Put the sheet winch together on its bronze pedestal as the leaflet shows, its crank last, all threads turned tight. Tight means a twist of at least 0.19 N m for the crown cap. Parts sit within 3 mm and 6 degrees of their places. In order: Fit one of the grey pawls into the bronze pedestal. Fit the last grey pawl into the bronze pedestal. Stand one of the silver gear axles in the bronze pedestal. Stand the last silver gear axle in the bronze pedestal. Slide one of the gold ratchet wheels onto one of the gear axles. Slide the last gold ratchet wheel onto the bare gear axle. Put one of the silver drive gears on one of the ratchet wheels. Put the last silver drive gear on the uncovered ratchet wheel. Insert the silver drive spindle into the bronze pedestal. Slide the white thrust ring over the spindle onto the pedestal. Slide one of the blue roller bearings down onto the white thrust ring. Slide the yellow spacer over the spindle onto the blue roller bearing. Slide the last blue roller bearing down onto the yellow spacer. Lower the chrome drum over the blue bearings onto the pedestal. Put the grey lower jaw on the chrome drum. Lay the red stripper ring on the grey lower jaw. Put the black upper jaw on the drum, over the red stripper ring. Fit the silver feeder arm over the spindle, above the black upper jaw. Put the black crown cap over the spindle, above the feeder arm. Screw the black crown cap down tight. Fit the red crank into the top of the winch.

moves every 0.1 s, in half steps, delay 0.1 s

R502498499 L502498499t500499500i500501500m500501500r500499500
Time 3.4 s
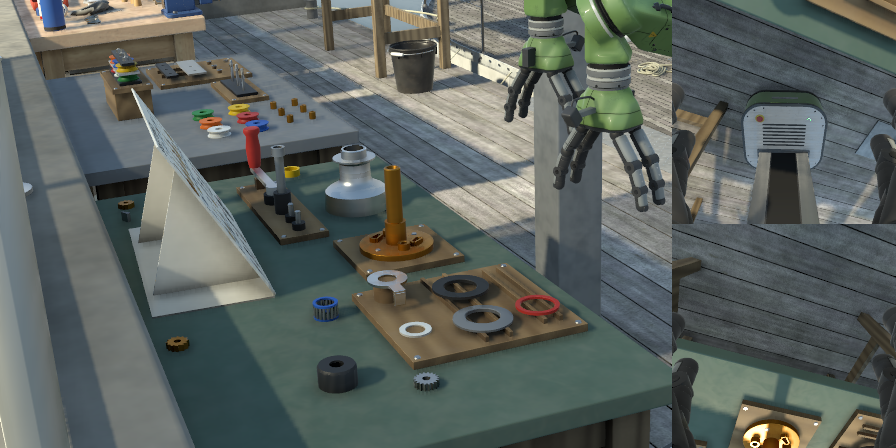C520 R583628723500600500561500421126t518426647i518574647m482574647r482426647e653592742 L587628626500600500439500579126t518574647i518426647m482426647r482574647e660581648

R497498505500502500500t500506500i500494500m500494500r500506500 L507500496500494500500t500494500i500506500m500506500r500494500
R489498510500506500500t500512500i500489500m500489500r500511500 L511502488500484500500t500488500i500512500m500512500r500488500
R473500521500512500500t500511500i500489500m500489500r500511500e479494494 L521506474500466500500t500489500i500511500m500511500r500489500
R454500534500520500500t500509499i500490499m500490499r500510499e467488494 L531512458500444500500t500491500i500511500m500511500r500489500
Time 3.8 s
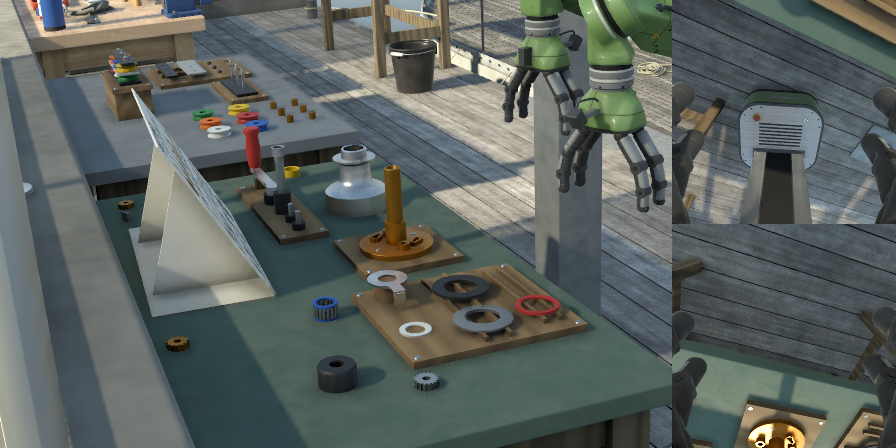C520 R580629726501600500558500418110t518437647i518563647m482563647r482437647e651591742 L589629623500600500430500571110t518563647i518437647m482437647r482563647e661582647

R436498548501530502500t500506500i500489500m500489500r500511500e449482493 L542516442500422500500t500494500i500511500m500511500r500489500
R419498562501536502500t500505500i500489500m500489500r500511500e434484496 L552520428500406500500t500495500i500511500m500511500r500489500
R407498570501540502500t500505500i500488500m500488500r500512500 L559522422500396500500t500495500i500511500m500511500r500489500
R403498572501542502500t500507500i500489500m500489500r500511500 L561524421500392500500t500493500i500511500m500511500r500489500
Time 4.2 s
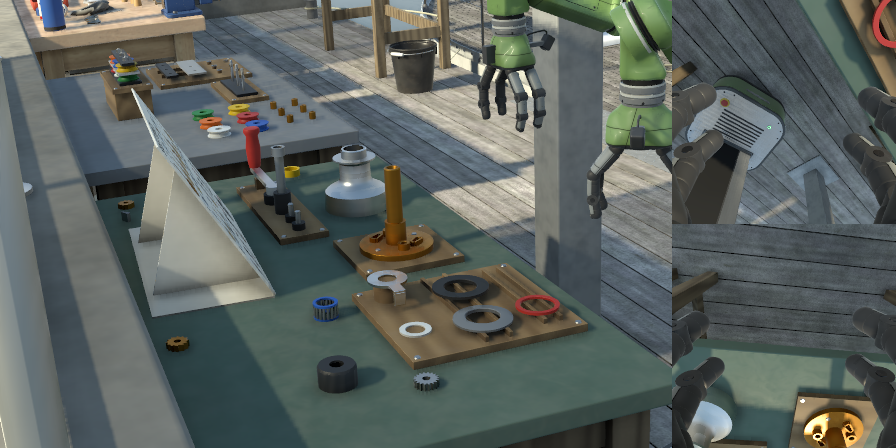C520 R564629738501600499536499407090t518445647i518550647m482550647r482450647e637588741 L599633609500600501401500515089t518555647i518450647m482450647r482550647e667587642

R403496572501544502500t500508500i500489500m500489500r500511500 L558522420500392500500t500492500i500511500m500511500r500489500
R404496573501542502500t500508500i500488500m500488500r500512500 L558522420499392498500t500492500i500511500m500511500r500488500
R412496567501538502500t500509500i500488500m500488500r500512500 L558522420499392498500t500491500i500512500m500512500r500488500
R428498555501532504500t500509500i500488500m500488500r500512500 L558522420497392499500t500491500i500510500m500510500r500490500
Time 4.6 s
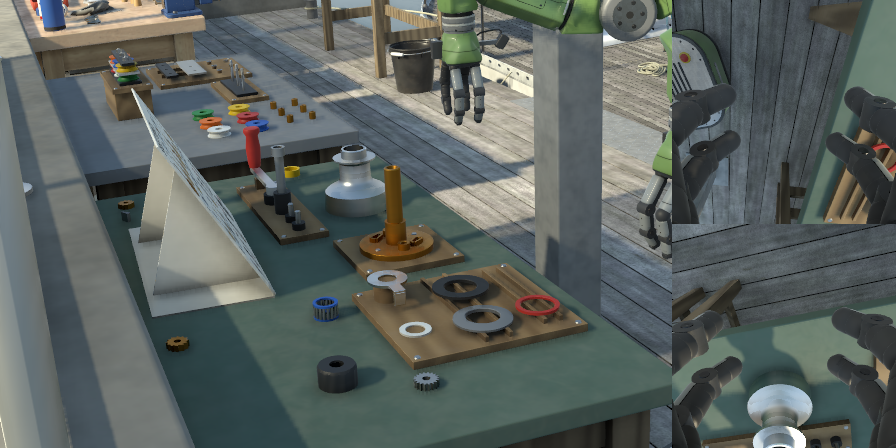C520 R544629753501600499508499400065t518455647i518536647m482536647r482464647e618586746 L610638592500600501420500441066t518545647i518464647m482464647r482536647e672590636

R450498540503524503500t500509500i500488500m500488500r500512500 L554522428500402500500t500492500i500505500m500505500r500495500
R468496525503516501500t500511500i500495500m500495500r500505500 L547516436500416500500t500489500i500504500m500504500r500497500
R485496511501508502500t500512500i500494500m500494500r500506500 L537512452499436498500t500494499i500510498m500510498r500490498
Rt500512500 L525508469497458499500t500478494i500534488m500534488r500466488
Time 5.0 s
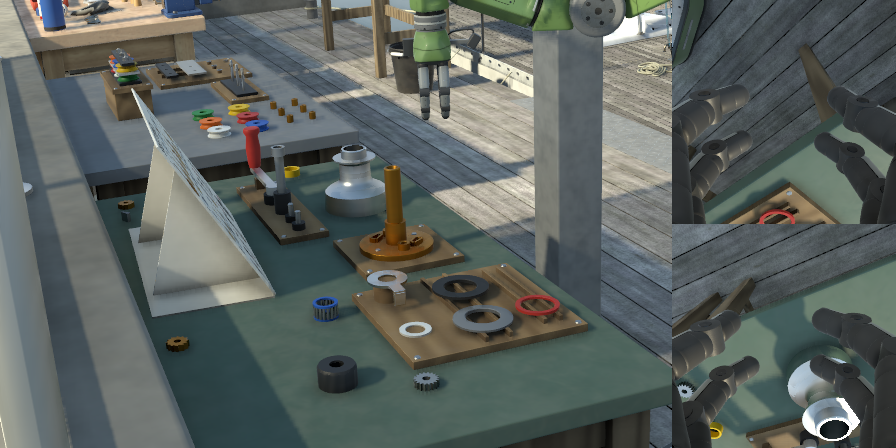C520 R536629759501600500495500400042t518468647i518526647m482526647r482474647e610585748 L619642579500600501468501405046t518533647i518472647m482472647r482529647e675591630

R503498501t500506498i500488497m500488497r500512497 L514504485498478501500t500496500i500499500m500499500r500501500
R503498501t500521492i500467486m500467486r500533486
Rt500503499i500496499m500496499r500504499 L502498499500498500500
Rt500498503i500511504m500511504r500489504
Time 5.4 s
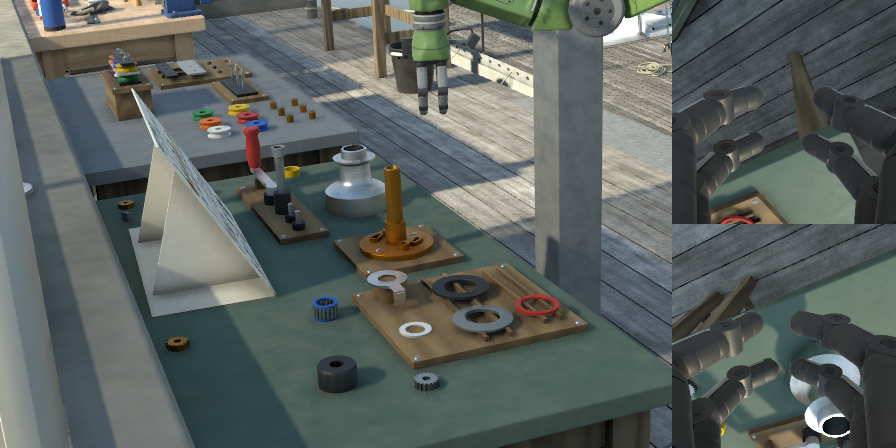C520 R536629759500600500495500400003t518485642i518504640m482507641r482493641e610585748 L620643577500600500478500402039t518528647i518473646m482473646r482527646e676592629

Rt500492504 Lt500501500
hold
L504498501
R506496500 L504496501
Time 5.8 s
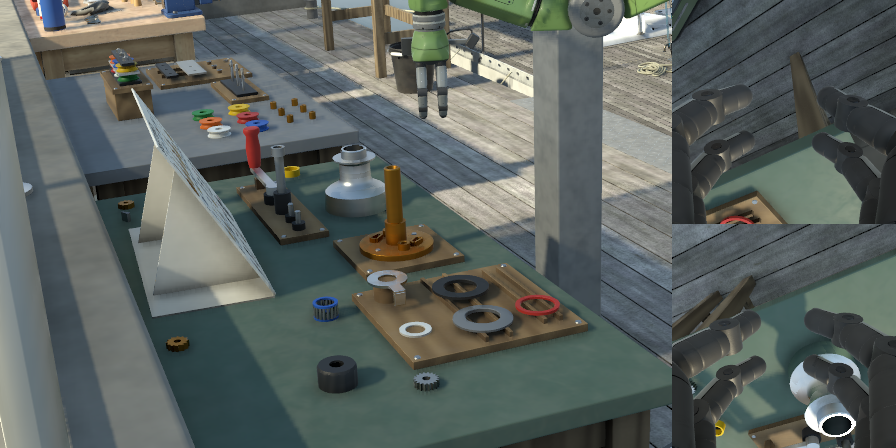C520 R535629759500600500495500400029t518477646i518522647m482522647r482478647e610585748 L620643577500600500478500402043t518529647i518471647m482471647r482529647e676592629

L504496501
hold
R502498499
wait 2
B503496500
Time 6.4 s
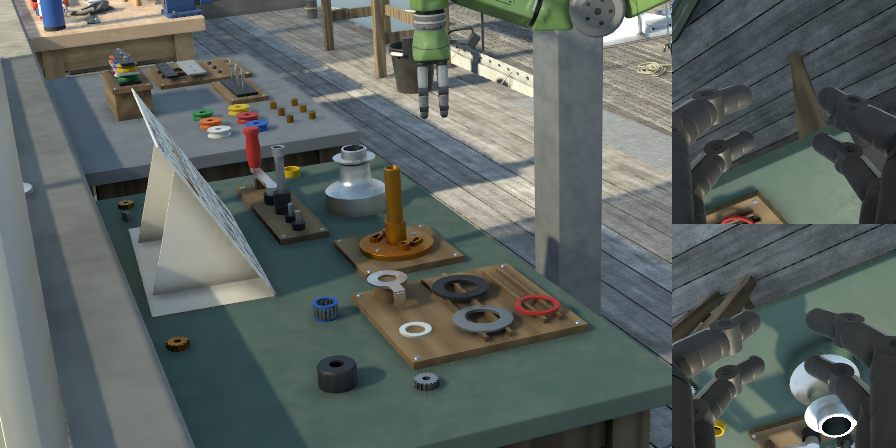C520 R536628759500600500495500400029t518477646i518523647m482523647r482477647e610585748 L621642577500600500478500402043t518529647i518471647m482471647r482529647e676592629

B508490500
B514483500
B520477500
B526471500
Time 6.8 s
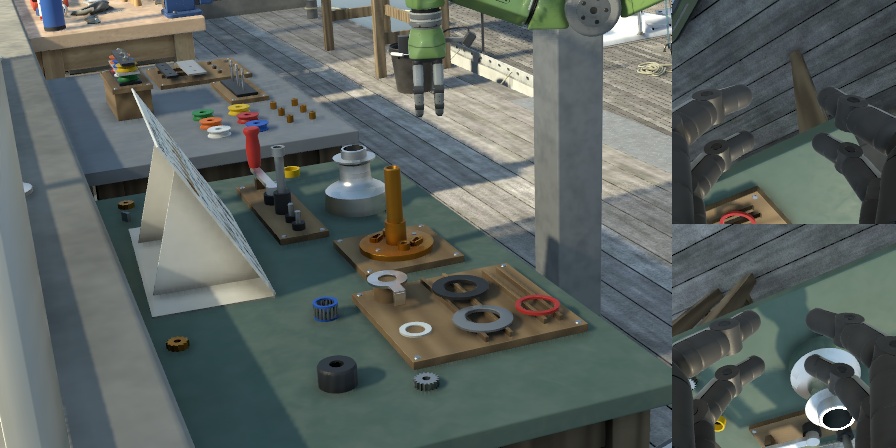C520 R531628760499600500495500400029t518477646i518523647m482523647r482477647e602585750 L616642578500600500478500402043t518529647i518471647m482471647r482529647e668591631

B530466501
B534461501
B538456501
B542452500
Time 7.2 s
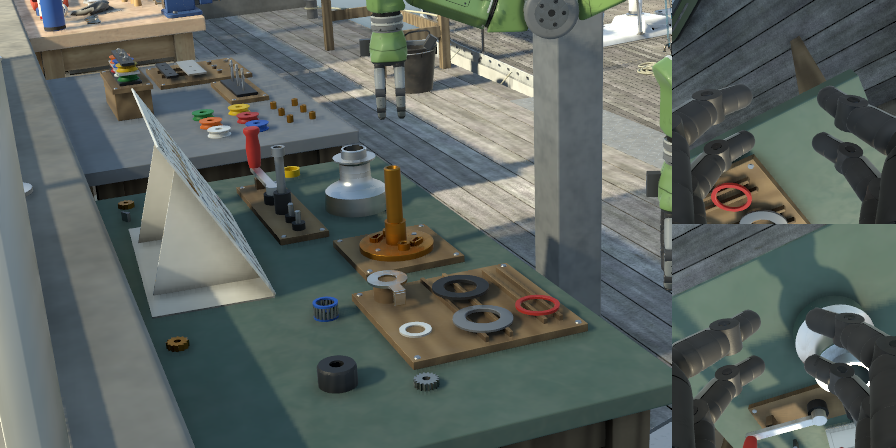C520 R510628763500600500495500400029t518477646i518523647m482523647r482477647e581585754 L596643581500600500478500402043t518529647i518471647m482471647r482529647e647592635

B544449500
B546447500
B547445501
B548444501
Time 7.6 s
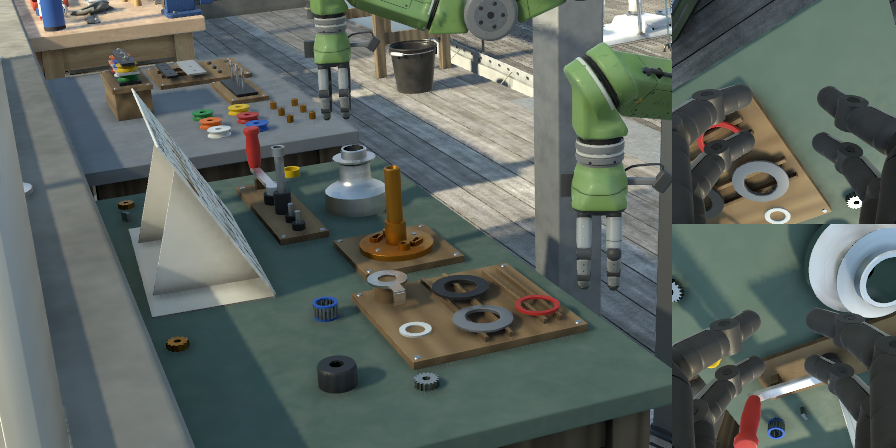C520 R482628769500600500495500400029t518477646i518523647m482523647r482477647e553585759 L568642587500600500478500402043t518529647i518471647m482471647r482529647e619592641

B548444501
B547445500
B545448500
B543450501
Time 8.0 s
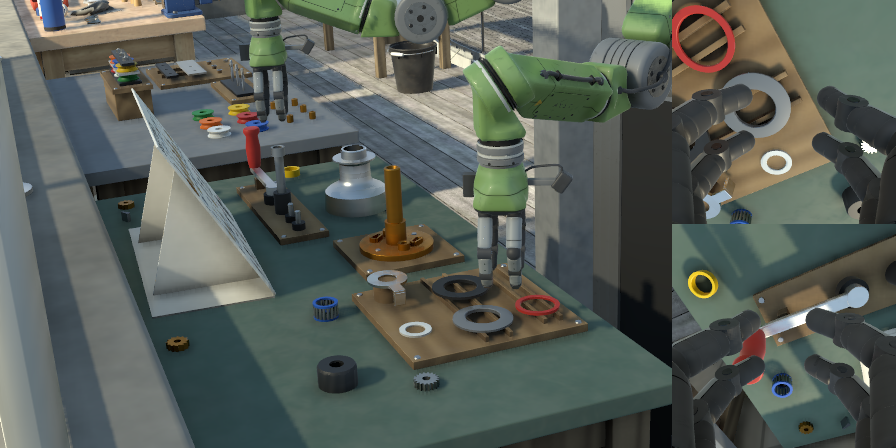C520 R452629775500600500495500400029t518477646i518523647m482523647r482477647e523585765 L537642593500600500479500402043t518529647i518471647m482471647r482529647e590592647

B541452501
B538456501
B534462500
B529467500
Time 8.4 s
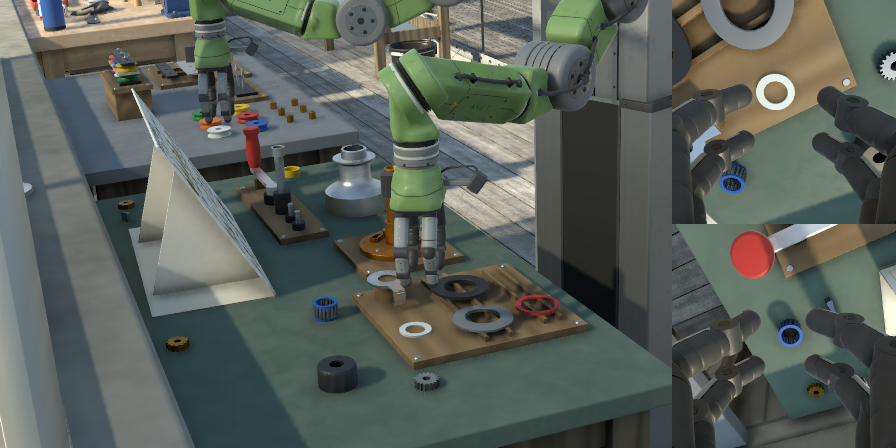C520 R427629780500600500496500400029t518477646i518523647m482523647r482477647e499585770 L513642598500600500479500402043t518529647i518471647m482471647r482529647e566592651

B524472500
B519477501
B514484500
B508491500
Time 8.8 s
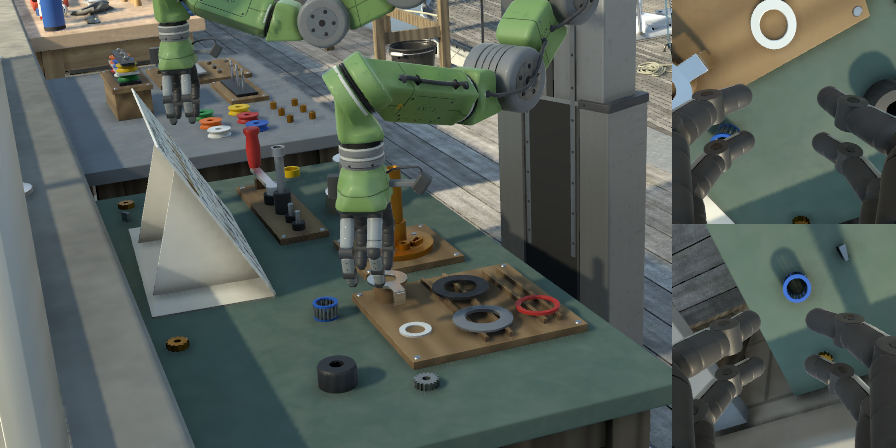C520 R412629782500600500496500400029t518477646i518523647m482523647r482477647e486585772 L499643601500600500479500402043t518529647i518471647m482471647r482529647e553592654

hold
hold
hold
hold
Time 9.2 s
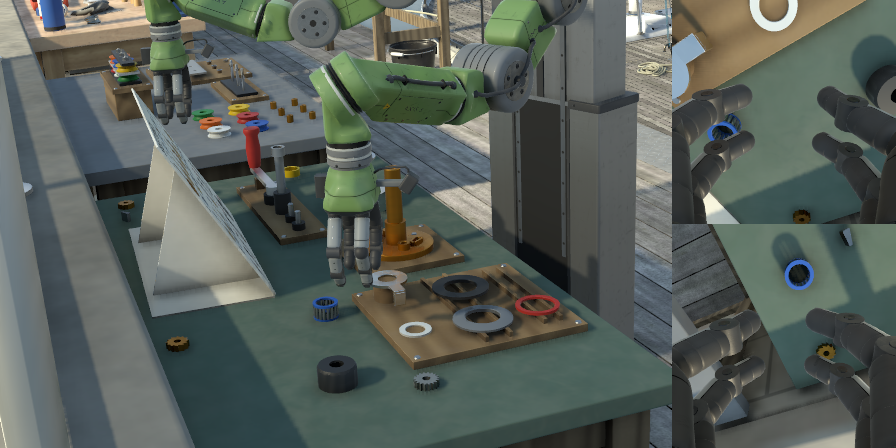C520 R411628782500600500496500400030t518477646i518523647m482523647r482477647e485585772 L497642601500600500479500402043t518529647i518471647m482471647r482529647e552592654

hold
hold
R496508493500494500500
R493514484500486500500
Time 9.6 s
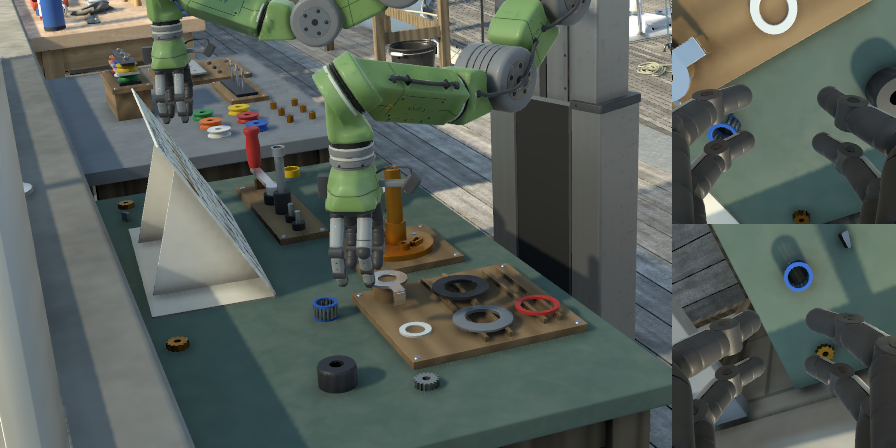C520 R411629782500600500496500400030t518477646i518523647m482523647r482477647e485585772 L497643601500600500479500402043t518529647i518471647m482471647r482529647e552592654

R482526466500472500500
R471540451500460500500
R457558432501444502500
R448570418501434502500
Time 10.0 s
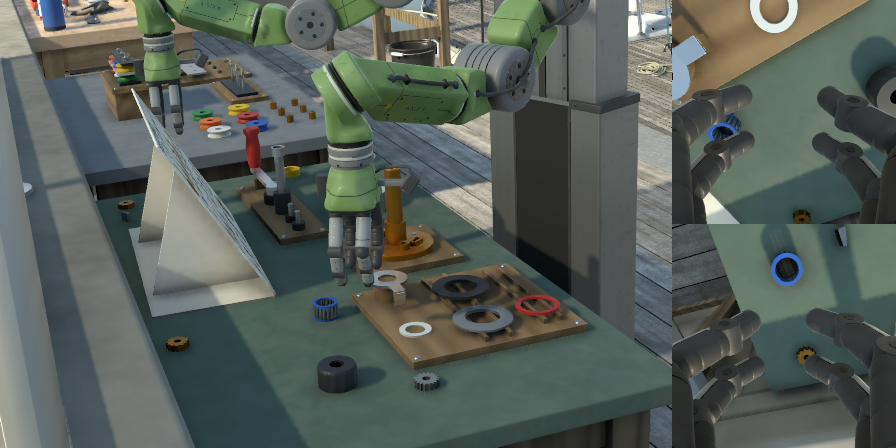C520 R405636775501600500519500402030t518477646i518523647m482523647r482477647e480586769 L497642601500600500479500402043t518529647i518471647m482471647r482529647e552592654

R444578411499428503500
R444576411499428503500
R452564423499436503500
R461550439499448503500
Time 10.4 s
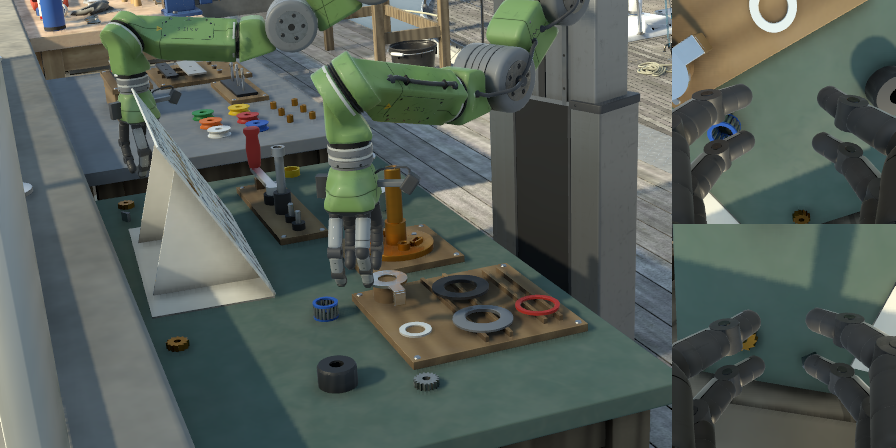C520 R393652757501600500564499423030t518477646i518523647m482523647r482477647e468582762 L497643601500600500479500402043t518529647i518471647m482471647r482529647e552592654

R476534459499466503500
R487520475499478503500
R496508489
hold
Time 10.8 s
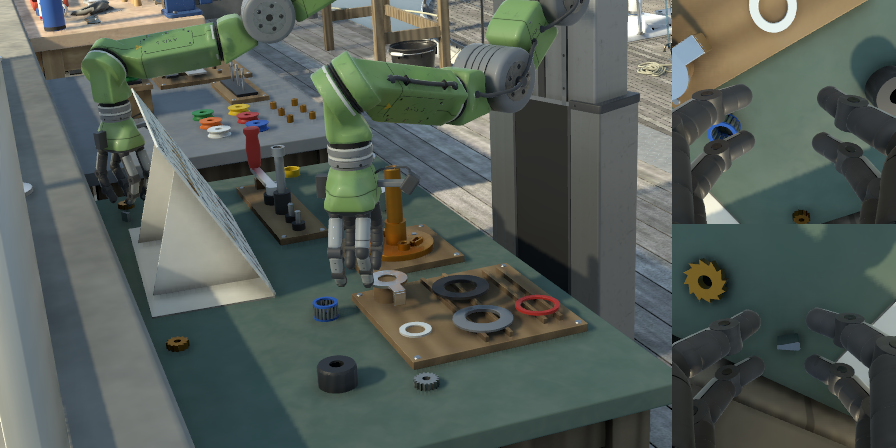C520 R388659749501600500579499439030t518477646i518523647m482523647r482477647e462578759 L497642601500600500479500402043t518529647i518471647m482471647r482529647e552592654

hold
hold
R508502504501500502500
R513508506
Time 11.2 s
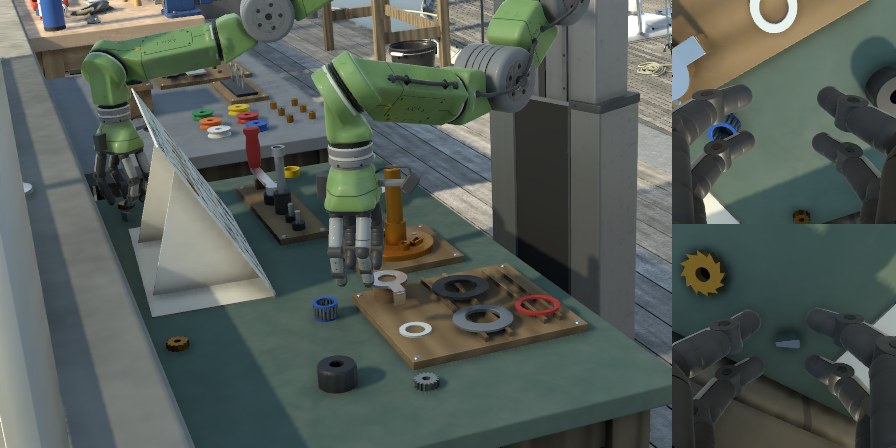C520 R388659749500600500580500439030t518477646i518523647m482523647r482477647e463579759 L497642601500600500479500402043t518529647i518471647m482471647r482529647e552592654

R512512504
R505510503
R503512501
R503514501
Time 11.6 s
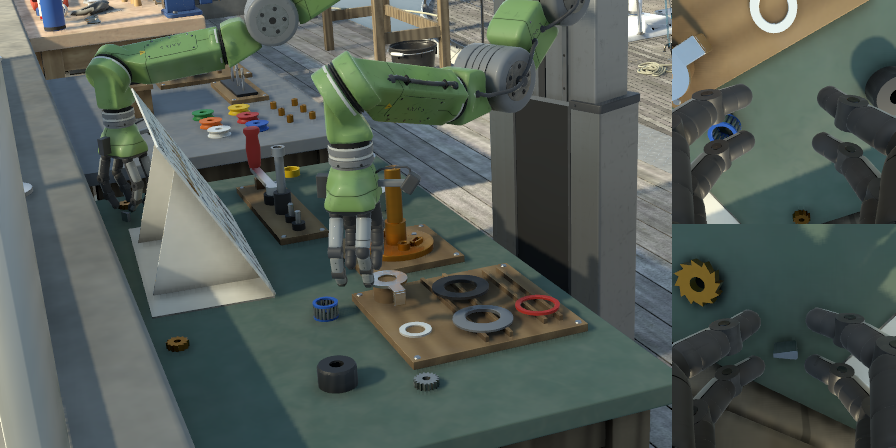C520 R389662750500600500580500439030t518477646i518523647m482523647r482477647e464580759 L497642601500600500479500402043t518529647i518471647m482471647r482529647e552592654

R502512499
R504510499
R504506501
hold
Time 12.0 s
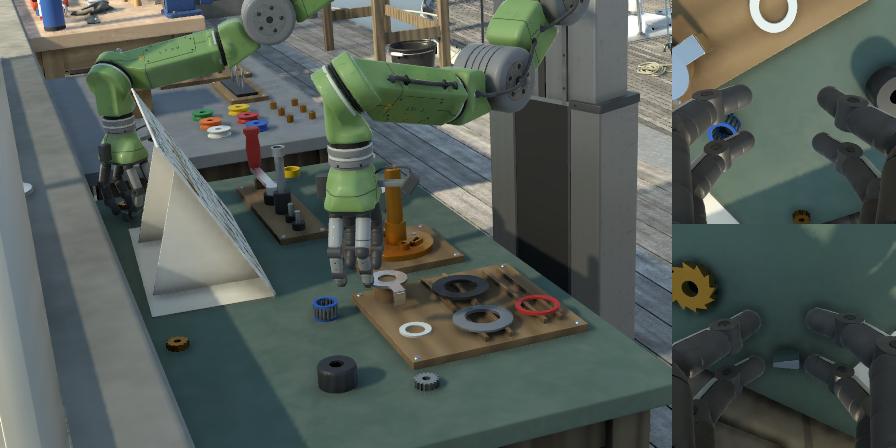C520 R389665750500600500580500439030t518477646i518523647m482523647r482477647e463580759 L497643601500600500479500402043t518529647i518471647m482471647r482529647e552592654

hold
Rt500502501i500496500m500496500r500504500
Rt500505501i500494500m500494500r500506500
Rt500505500i500494500m500494500r500506500
Rt500503499i500497499m500497499r500503499
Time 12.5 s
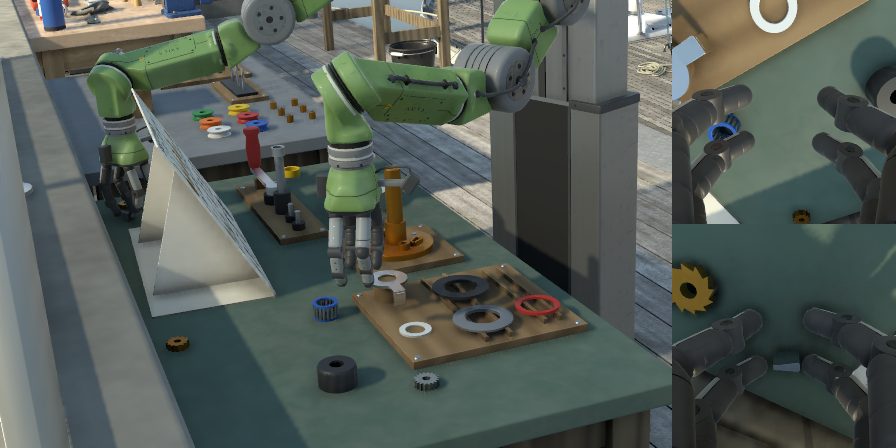C520 R389665750500600500580500439022t518481647i518519647m482519647r482481647e463580759 L497642601500600500479500402043t518529647i518471647m482471647r482529647e552592654

Rt500506498i500492497m500492497r500508497
Rt500509497i500488495m500488495r500513495
Rt500509497i500488496m500486495r500514495
hold
